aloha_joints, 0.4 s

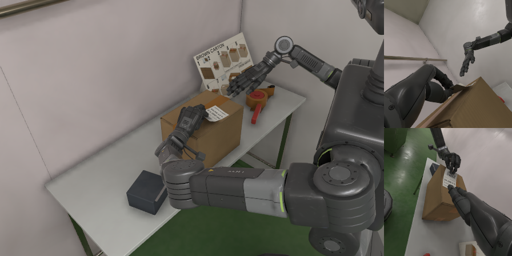R joints -5 53 23 107 89 -83 -45, 362 -399 994, 7 8 -99, 62 77 11, 30, tips 56 104 74, 27 144 97, 4 153 102, -18 145 97, -40 123 85. L joints 71 5 -110 53 38 56 39, 474 -184 1003, 0 -90 -43, 6 43 -90, 0, tips 13 -40 124, 24 -48 124, 7 -52 125, -10 -43 56, -22 -42 51. Torso joints 376. Base. Camera 79 648 1705, 36 -68 -64, -89 -46 -2
[1.234, 0.095, -1.928, 0.934, 0.658, 0.974, 0.683, 0.00, 0.013, -0.040, 0.124, 0.024, -0.048, 0.124, 0.007, -0.052, 0.125, -0.010, -0.043, 0.056, -0.022, -0.042, 0.051, -0.089, 0.931, 0.407, 1.872, 1.551, -1.456, -0.792, 0.31, 0.056, 0.104, 0.074, 0.027, 0.144, 0.097, 0.004, 0.153, 0.102, -0.018, 0.145, 0.097, -0.040, 0.123, 0.085, 0.376, 0.000, 0.000, 0.000]

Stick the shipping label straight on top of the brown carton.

[1.234, 0.109, -1.920, 0.962, 0.664, 0.950, 0.667, 0.00, 0.019, -0.060, 0.116, 0.020, -0.037, 0.119, 0.005, -0.043, 0.120, -0.010, -0.043, 0.055, -0.021, -0.041, 0.052, -0.051, 0.921, 0.334, 1.907, 1.520, -1.429, -0.744, 0.31, 0.056, 0.104, 0.074, 0.026, 0.144, 0.097, 0.004, 0.154, 0.102, -0.018, 0.144, 0.098, -0.040, 0.123, 0.085, 0.376, 0.000, 0.000, -0.001]
